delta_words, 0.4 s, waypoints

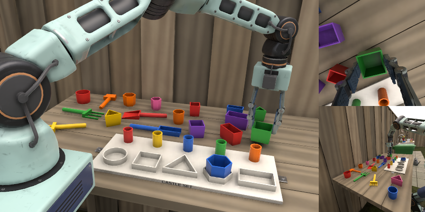R 318 374 754, 0 100 0, 89 0 -46, 54. Base. Camera 1202, 0 39 92, 100 -1 0

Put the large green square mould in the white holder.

R left 41 up 64 near 15 ccw 2 close 4 B500500500
